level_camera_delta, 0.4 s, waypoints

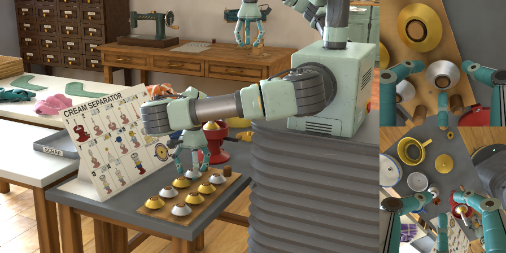R 225 294 1904, 0 100 0, -1 0 -100, 39, tips 0 -28 146, 24 14 146, -24 14 146. L 8 649 1486, 0 100 0, -93 0 36, 67, tips 0 42 147, 36 -21 147, -36 -21 147. Base. Camera 675, 0 32 95, 100 0 0

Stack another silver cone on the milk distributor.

R500500500500500500501t500500500i501500500m500500500 L500507500500500500499t500498500i498501500m502501500 B500500500
